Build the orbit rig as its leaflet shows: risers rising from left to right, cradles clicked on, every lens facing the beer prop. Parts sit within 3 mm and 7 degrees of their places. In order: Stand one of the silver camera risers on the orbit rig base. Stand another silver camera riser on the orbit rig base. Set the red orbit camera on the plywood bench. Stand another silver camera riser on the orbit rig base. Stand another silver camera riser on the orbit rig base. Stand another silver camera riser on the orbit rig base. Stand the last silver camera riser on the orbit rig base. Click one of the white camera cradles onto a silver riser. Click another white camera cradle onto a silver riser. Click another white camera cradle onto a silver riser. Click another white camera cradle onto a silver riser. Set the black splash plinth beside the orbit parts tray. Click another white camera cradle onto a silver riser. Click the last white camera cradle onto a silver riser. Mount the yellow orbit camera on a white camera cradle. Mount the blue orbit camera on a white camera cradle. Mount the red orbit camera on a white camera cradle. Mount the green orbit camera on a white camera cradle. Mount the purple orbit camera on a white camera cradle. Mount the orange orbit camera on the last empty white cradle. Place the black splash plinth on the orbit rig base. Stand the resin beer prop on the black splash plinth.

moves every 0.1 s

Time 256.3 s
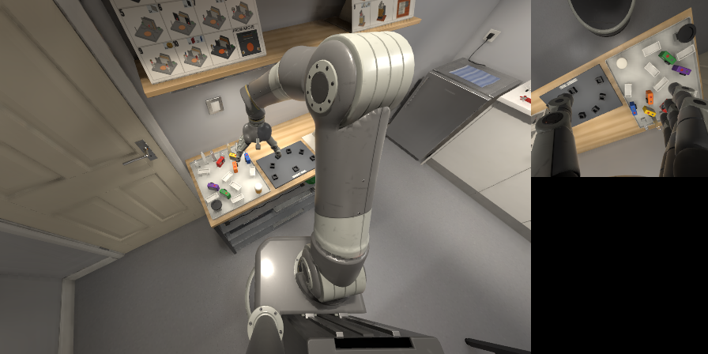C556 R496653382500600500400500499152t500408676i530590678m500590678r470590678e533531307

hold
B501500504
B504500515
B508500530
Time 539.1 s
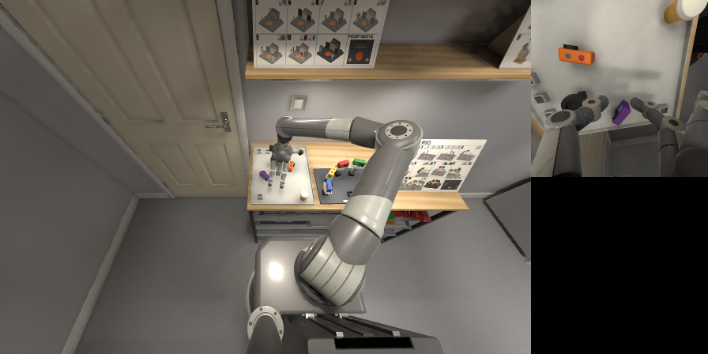C556 R523697394495600494482493402036t500469675i530625657m500529678r470625657e598592339

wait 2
Rt500496502i500498502m500504502r500498502
Rt500480506i500489509m500520505r500490508
Rt500462506i500481514m500538505r500483513
Rt500449501i500471518m500552500r500475516
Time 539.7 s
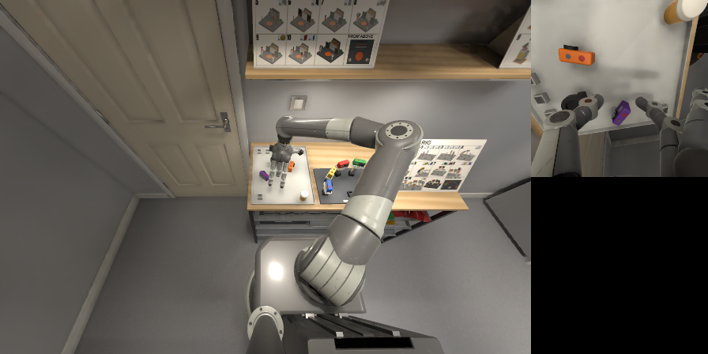C556 R523697394495600494482493402068t500454681i530616664m500546683r470616664e598592339

Rt500456497i500478513m500541496r500478513
Rt500471495i500483508r500482509
Rt500485496m500512496r500489505
Rt500490496r500494502
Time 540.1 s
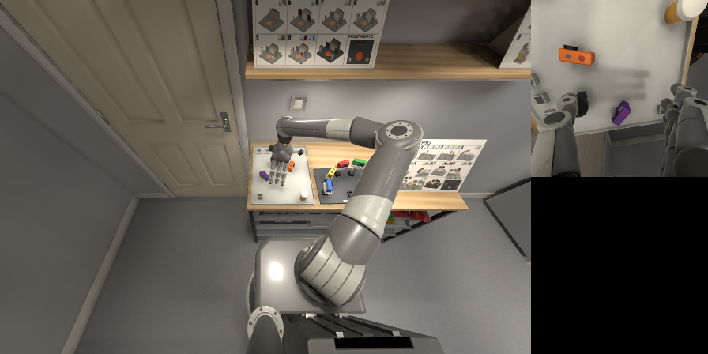C556 R523697394495600494482493402151t500412678i530592677m500586679r470593677e598592339

hold
R497497499500502500500t500497498
R492493499500505500500i500499500m500499500r500499500
R484493499500511499500t500509500i500490500m500491500r500491500
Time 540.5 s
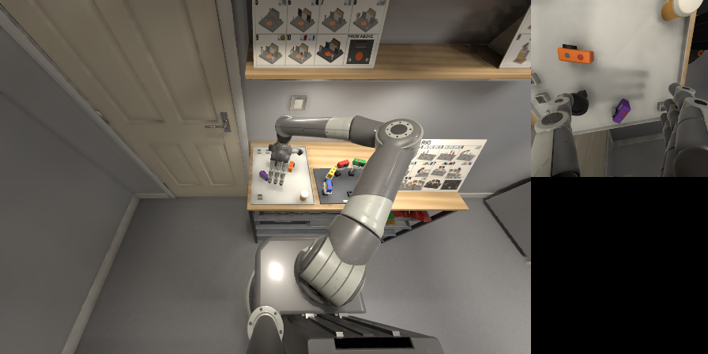C556 R522696393494600494478493403152t500408676i530590678m500590678r470590678e597591339

R477498498501520498500t500512500i500488500m500488500r500488500e480487508
R473503498501524497500t500512500i500488500m500489500r500489500e475487510
R474506498500525497500t500509499i500489499m500490499r500489499e472488511
R477509499500521498500t500507500i500488500m500489500r500489500e474493511
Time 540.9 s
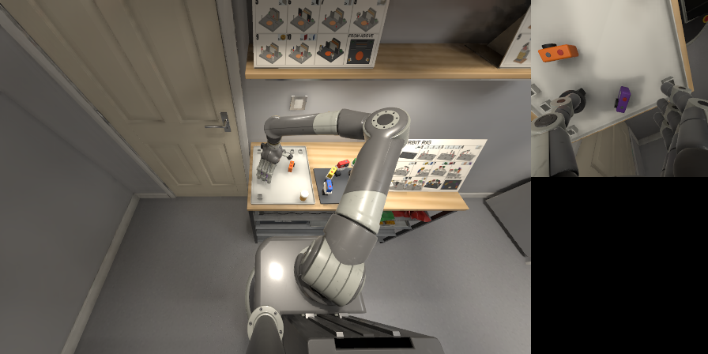C556 R511696393497600496446495416132t500421676i530576678m500576678r470576678e586585344

R481513499501515499500t500507500i500488500m500489500r500489500e479499510
R487514499501508500500t500507500i500487500m500488500r500488500e486504508
R493513499500503500500t500507500i500488500m500489500r500488500e494507505
R498509499500501500500t500508499i500488500m500489500r500488500
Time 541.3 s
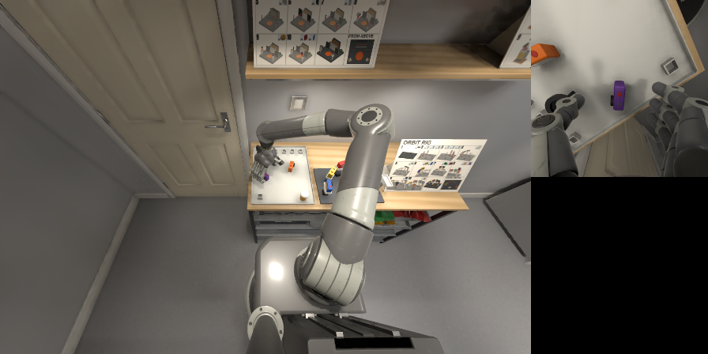C556 R505702392498600497434497425110t500428676i530560678m500562678r470562678e579586347

Rt500508499i500488500m500488500r500488500
R500500500t500509499i500488500m500488500r500488500
Rt500510500i500488500m500488500r500488500
Rt500511500i500488500m500488500r500488500
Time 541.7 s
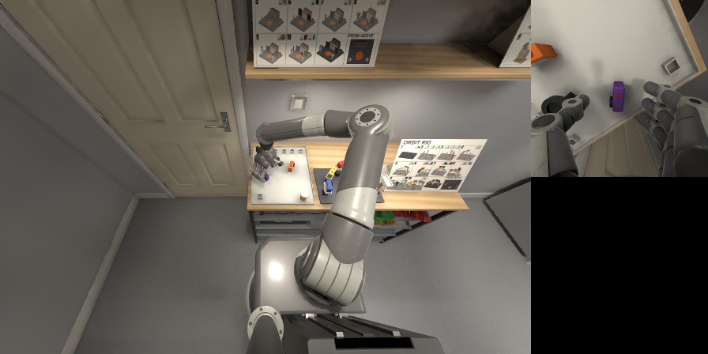C556 R505703392498600497434497425088t500437676i530547678m500548678r470548678e579586347

Rt500511500i500488500m500488500r500488500
Rt500511500i500488500m500488500r500488500
Rt500512500i500495500m500489500r500489500
Rt500512500i500495500m500495500r500495500
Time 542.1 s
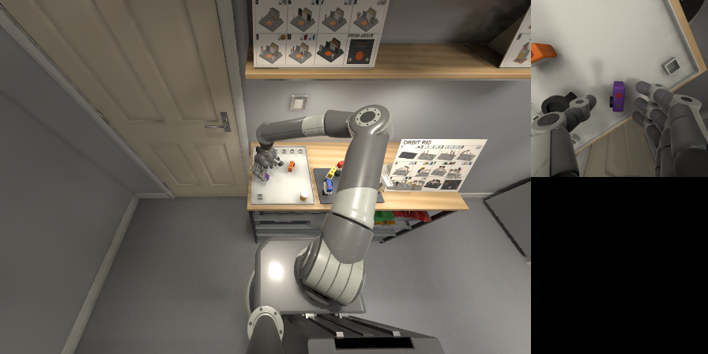C556 R505703392498600498434497425062t500450676i530534678m500535678r470534678e579586347

Rt500512500i500496500m500495500r500496500
Rt500512500
Rt500508500i500499500m500499500r500499500
Rt500505499i500496499m500496499r500496499
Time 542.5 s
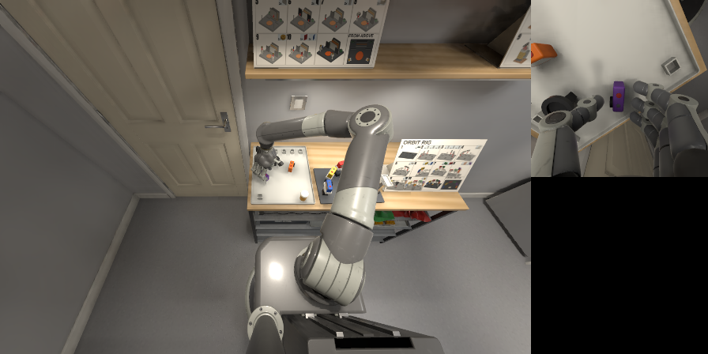C556 R505703392498600498434497425045t500462676i530531678m500530678r470531678e579586347

Rt500503500i500499500m500499500r500499500
R500503500t500504499i500498499m500498499r500498499
R501509501t500510498i500496499m500496499r500496499
R501513501t500501500i500501500m500501500r500501500
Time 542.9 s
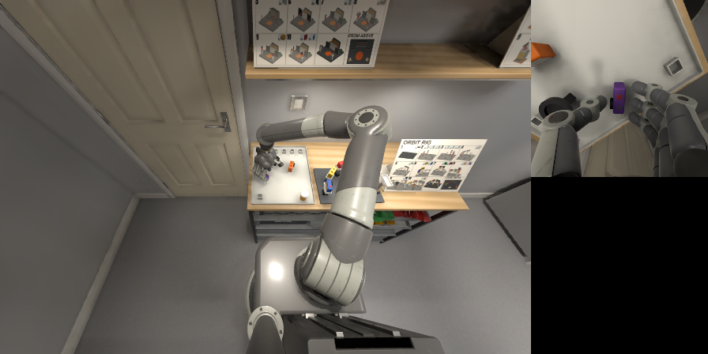C556 R505706393498600497434497425035t500469675i530527677m500527677r470527677e579587348

R500515500t500504499i500499500m500499500r500499500
R500514499t500498501i500503501m500503501r500503501
R500511500t500499501
R500507500e501507502
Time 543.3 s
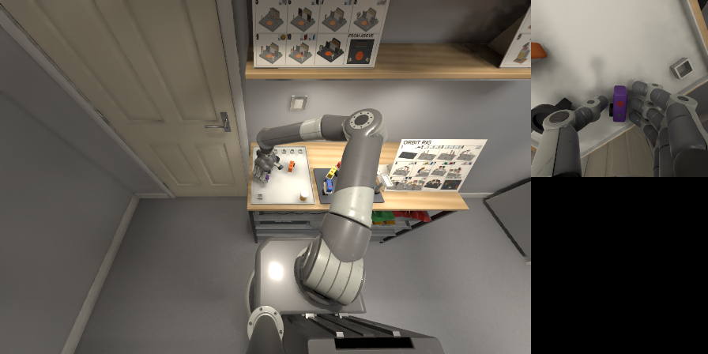C556 R505711393498600497434497425038t500468675i530529678m500529678r470529678e578591349

R500504500
hold
R500500500
Rt500503500i500497500m500496500r500497500
Rt500511500i500489500m500489500r500489500
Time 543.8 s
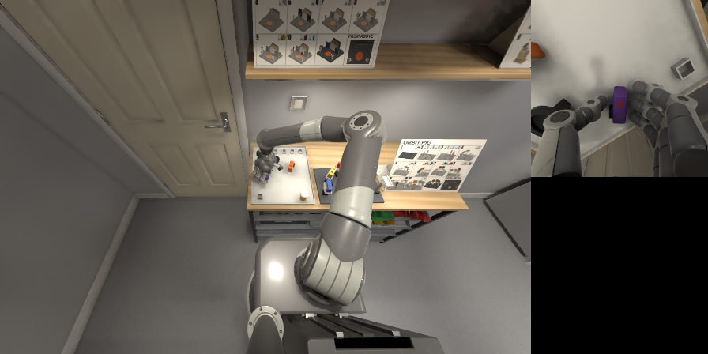C556 R505712393498600497434497425036t500469676i530529678m500528678r470529678e578592350

Rt500504499i500498499m500497499r500498499
Rt500501500i500499500m500498500r500498500
Rt500505500i500495500m500496500r500495500
Rt500504501i500497501m500496501r500496501
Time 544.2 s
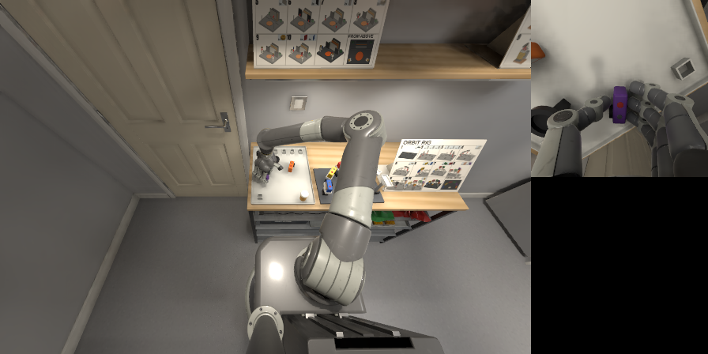C556 R505712393498600498434497425025t500474676i530523678m500523678r470523678e578592350

Ri500496500m500495500r500495500
Rt500501500m500499500r500499500
Rt500508497i500496499m500495498r500495498
Rt500514494i500493498m500492497r500492497
hold
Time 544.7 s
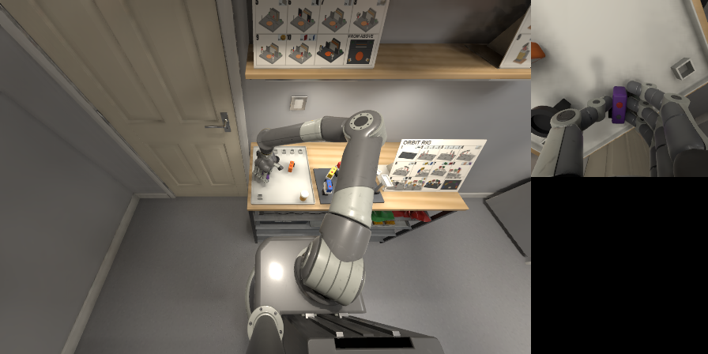C556 R505712392498600497434497425020t500478675i530519677m500521678r470520678e578592349

R500497500i500495498m500491497r500492498
R500494500t500511496
R500490500i500499500
R500487499t500510497
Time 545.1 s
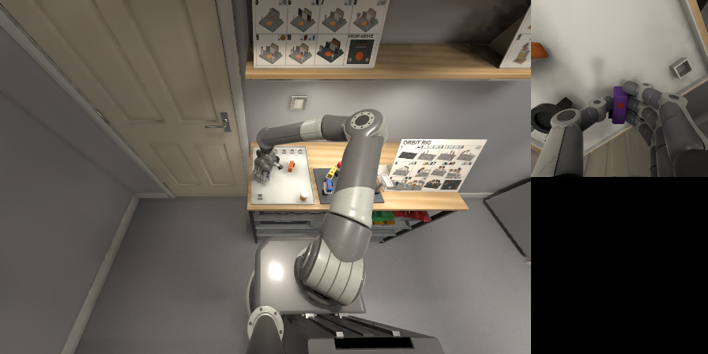C556 R505710393498600498434497425019t500479675i530514676m500521678r470520678e578590349

R500488499r500493498
R500491500
R500495501t500509497m500491497
R500498500i500501500m500492497r500494498
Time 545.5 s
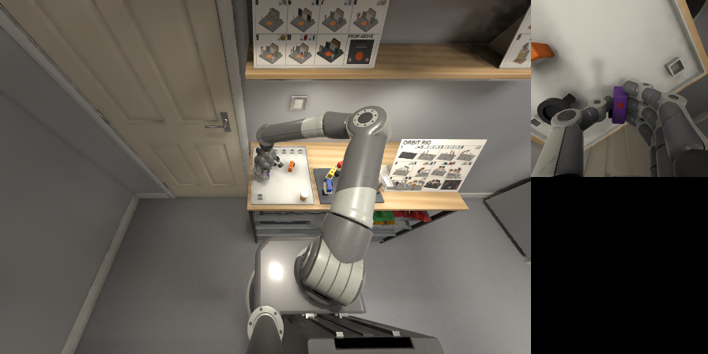C556 R505706393498600498434497425019t500478675i530514676m500521678r470520678e578588348

Rt500508497
Rm500492498
Rt500507498
hold
hold
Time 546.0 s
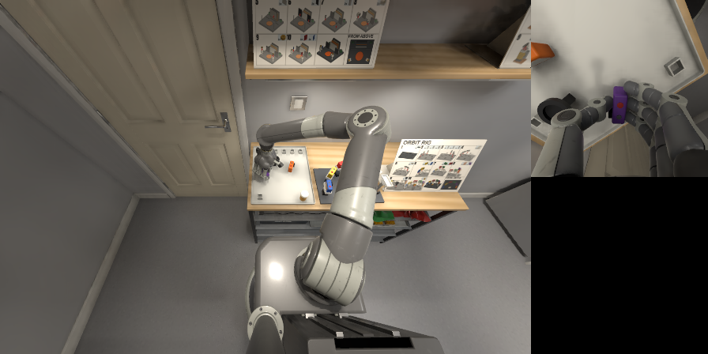C556 R505706392498600497434497425020t500478675i530515676m500521678r470520678e578587348

R504488500500499500500e506496496
R510476500500497500500
R524470499500492500500i500501500m500493497r500495498
R538471499500487500500m500493498e531488479
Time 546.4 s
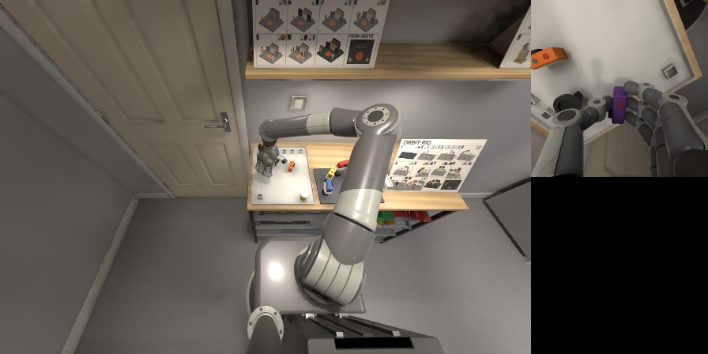C556 R510697392498600498439497421020t500478676i530515676m500521678r470520678e584583344

R547477499499481500500t500507498e539497476
R552483499499476500500e540503475
R552488499499472500500e539507475
R552490499499469500500e537510475
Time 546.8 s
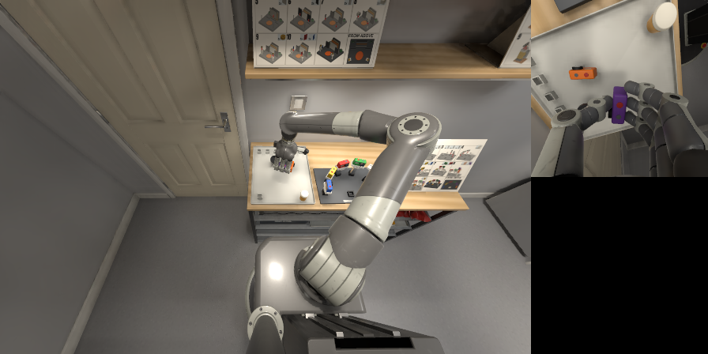C556 R532689392499600497470496405020t500478676i530516676m500521678r470520678e601583333

R552490499499467500500e535513474
R552490499500465500500e532515474
R551491499500464500500e529515474
R550491499499463500500e526516475
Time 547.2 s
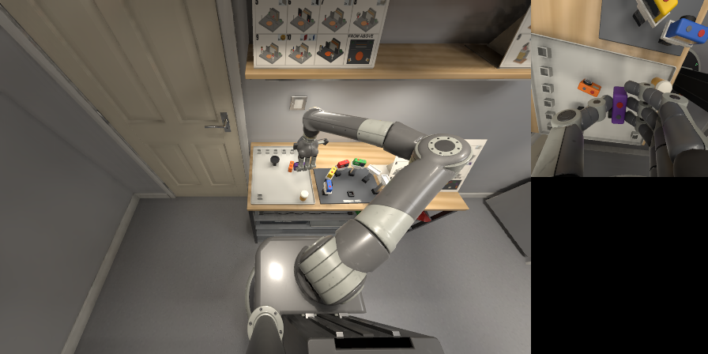C556 R555684392500600496523496403020t500478676i530516676m500521678r470520678e616590321

R549490499499462499500e523519477
R549490499500462499500e521520477
R549491499500462500500e519519477
R548491499499461500500e517520478
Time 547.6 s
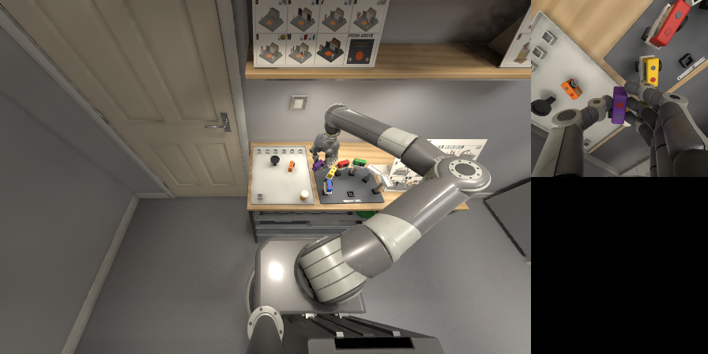C556 R578680391502600497574496433020t500478676i530516676m500521679r470520678e627598309

R548490499499461499500e515521479
R549490499500462499500e513524481
R549490499500463499500e511523482
R550490499500463499500e509521483
